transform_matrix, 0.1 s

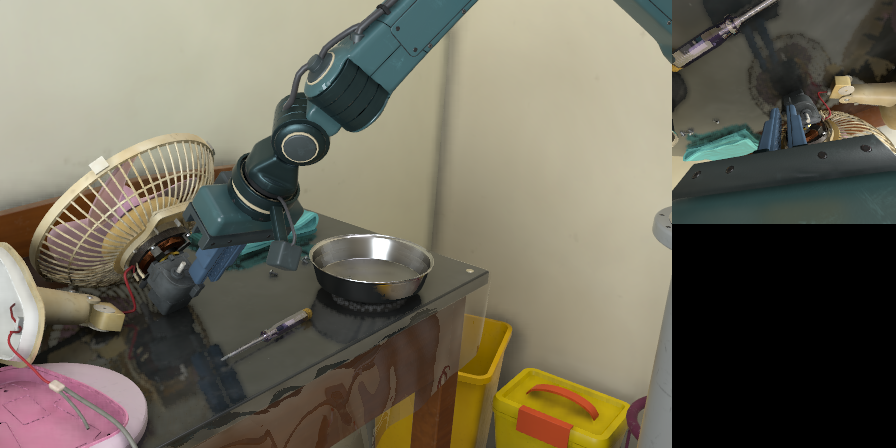R 602 17 56, 44 -37 -82, 77 63 12, 10. Camera 537 856 426, -8 -93 -35, -100 7 4
matrix: -0.471 0.767 0.436 0.602 0.684 0.630 -0.369 0.017 -0.558 0.124 -0.821 0.056; gripper: 0.010

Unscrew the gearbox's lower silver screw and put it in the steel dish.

matrix: -0.108 0.893 0.436 0.602 0.885 0.286 -0.368 0.016 -0.453 0.346 -0.821 0.055
